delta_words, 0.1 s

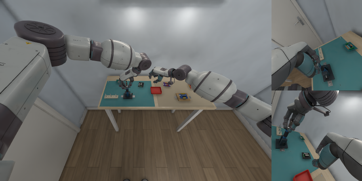R 145 517 583, -27 93 27, -66 -38 65, 16, tips 21 32 153, 23 83 154, 9 54 93. L -71 527 511, 0 100 -1, 99 1 16, 14, tips 22 -40 153, 34 -74 155, 8 -74 155. Base. Head 0 49. Camera 1444, 0 75 66, 100 0 0

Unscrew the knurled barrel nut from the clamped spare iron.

R right 0 open 1t500500499i500500500m500500500 L away 1 tipaway 0 close 14t501498500i500502500m500502500 B500500500
